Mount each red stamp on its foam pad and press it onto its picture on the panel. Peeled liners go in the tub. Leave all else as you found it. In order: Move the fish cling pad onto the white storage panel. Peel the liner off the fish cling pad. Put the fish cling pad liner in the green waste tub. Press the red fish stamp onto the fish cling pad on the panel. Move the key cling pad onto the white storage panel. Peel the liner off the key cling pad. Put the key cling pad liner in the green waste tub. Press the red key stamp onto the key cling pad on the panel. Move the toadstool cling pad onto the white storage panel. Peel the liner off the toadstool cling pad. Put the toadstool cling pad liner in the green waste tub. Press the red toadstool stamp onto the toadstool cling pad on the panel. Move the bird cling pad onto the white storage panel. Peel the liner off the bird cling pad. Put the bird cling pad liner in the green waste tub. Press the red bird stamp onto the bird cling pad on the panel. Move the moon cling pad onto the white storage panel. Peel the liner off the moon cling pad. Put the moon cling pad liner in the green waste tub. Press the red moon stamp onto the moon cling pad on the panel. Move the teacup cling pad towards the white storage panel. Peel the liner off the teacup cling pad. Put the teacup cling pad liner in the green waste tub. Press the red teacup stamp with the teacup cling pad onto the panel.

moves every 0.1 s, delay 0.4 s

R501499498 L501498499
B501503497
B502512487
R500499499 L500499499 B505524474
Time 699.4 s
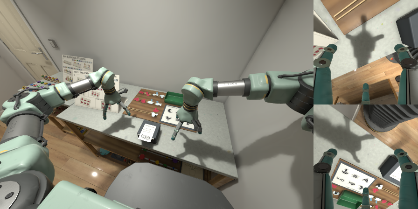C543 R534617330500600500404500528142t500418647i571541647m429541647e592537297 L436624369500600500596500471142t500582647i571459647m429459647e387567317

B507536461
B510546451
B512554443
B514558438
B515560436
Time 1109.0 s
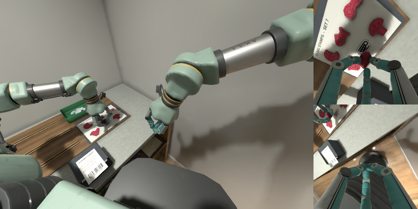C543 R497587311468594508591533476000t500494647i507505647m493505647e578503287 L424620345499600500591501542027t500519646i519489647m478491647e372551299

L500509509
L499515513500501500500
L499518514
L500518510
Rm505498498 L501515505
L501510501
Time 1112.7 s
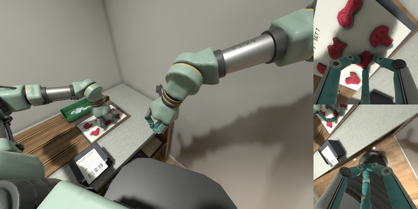C542 R497587311468594508591533476000t500494647i507505647m494505647e577503288 L424630350499600500591501541036t500528647i520489645m477486646e375553303

Rt500499499i499500499m501500499 L501484498t500499500i499500500m500501500
Rt500482501i513508501m486509501 L501478498t500503501i503498501m497499501
Rt500468501i525515501m473516501 L499470497t500512501i512493501m489493502
Rt500467500i529517500m470518500 L495462495t500519500i518490500m483490501
Rt500477499m478512499 L484456489t500525500i522487500m478487500
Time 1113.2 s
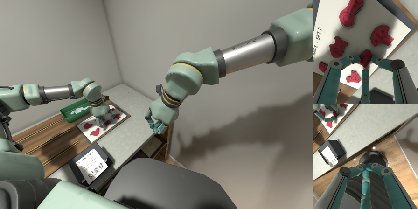C543 R497587311468594508591533476000t500494647i507505647m494505647e578503287 L423628350499600499591501541030t500523646i519489646m480488645e374553302

Ri512506499 L471454481t500520500i518490500m482490500
Rm496501499 L457460472
Rt500499500 L448469466
L447478466
Rt500501500 L451483468
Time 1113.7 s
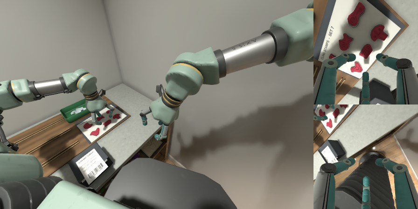C543 R497587311468594508591533476063t500460647i533520647m466522647e578503287 L422616349499600500591501541065t500541647i534480647m466480647e372550299

Ri500499500 L460487474
Rm500499500 L469489479
L480492486
L489495492
hold
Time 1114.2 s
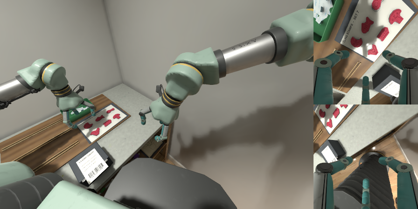C542 R497587311468594508591533476071t500456647i537522647m463523646e578503288 L402604337500600500591500541089t500553647i545474646m455474647e363557280

L499499498500500500500
hold
hold
L501498499
hold
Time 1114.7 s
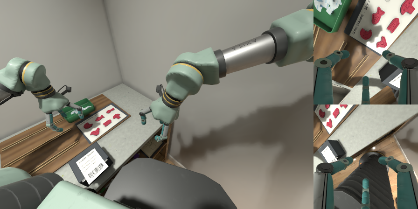C542 R497587311468594508591533476071t500457647i538522647m462522647e578503288 L393601332500600499591501541089t500553647i545474646m455474647e360562273

hold
hold
hold
hold
hold
